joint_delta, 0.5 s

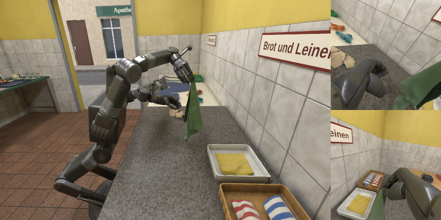R joints 163 -4 -132 62 -84 115 -51, 537 -152 404, 49 -40 -78, -16 -92 36, 0, tips 14 42 124, 21 48 125, 6 50 126, -13 47 121, -28 49 109. L joints 116 14 -82 127 44 -115 173, 471 -28 201, 70 -54 -47, -61 -79 -1, 34, tips 15 -22 124, 21 -72 126, 4 -71 126, -12 -72 121, -28 -74 109. Torso joints 172. Base. Camera 381 -968 604, 1 91 -41, 100 -3 -3

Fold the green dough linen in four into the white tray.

R500500500500500500500501t506534481i497480490m499489494r500500500l501500500 Lt500500500m500500500l500500500 B500500500
